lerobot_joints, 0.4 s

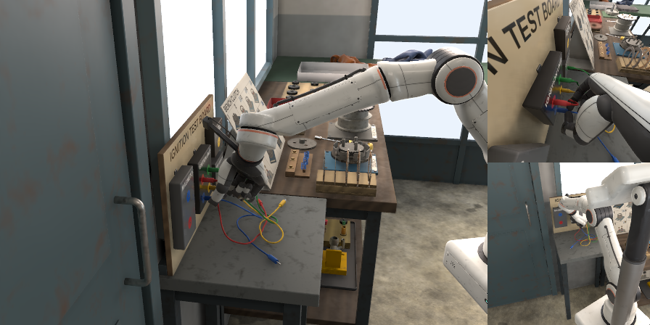R joints 9 33 79 -57 70 120, 760 -236 98, 51 -5 -86, -46 -86 -22, 0, tips 23 54 154, 26 78 156, 9 61 93, -14 58 83, -30 58 75. Torso joints 439. Base. Camera 868 906 724, -14 -90 -41, -99 16 -1
{"j1.pos": 9.0, "j2.pos": 33.5, "j3.pos": 78.7, "j4.pos": -57.2, "j5.pos": 69.9, "j6.pos": 119.5, "grip.pos": 0, "thumb_x.pos": 23.4, "thumb_y.pos": 53.9, "thumb_z.pos": 154.3, "index_x.pos": 26.2, "index_y.pos": 77.7, "index_z.pos": 156.0, "middle_x.pos": 9.4, "middle_y.pos": 61.2, "middle_z.pos": 93.3, "ring_x.pos": -13.9, "ring_y.pos": 57.8, "ring_z.pos": 83.1, "little_x.pos": -30.1, "little_y.pos": 57.6, "little_z.pos": 75.2, "t1.pos": 438.7, "forward.pos": 0.0, "left.pos": 0.0, "turn_left.pos": 0.0}

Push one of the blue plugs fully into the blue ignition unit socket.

{"j1.pos": 9.0, "j2.pos": 35.4, "j3.pos": 75.6, "j4.pos": -57.2, "j5.pos": 70.9, "j6.pos": 118.3, "grip.pos": 0, "thumb_x.pos": 27.4, "thumb_y.pos": 73.2, "thumb_z.pos": 144.1, "index_x.pos": 30.0, "index_y.pos": 59.6, "index_z.pos": 145.7, "middle_x.pos": 9.4, "middle_y.pos": 63.7, "middle_z.pos": 89.0, "ring_x.pos": -14.2, "ring_y.pos": 60.2, "ring_z.pos": 79.5, "little_x.pos": -30.2, "little_y.pos": 58.8, "little_z.pos": 72.3, "t1.pos": 438.8, "forward.pos": 0.0, "left.pos": 0.0, "turn_left.pos": 0.0}
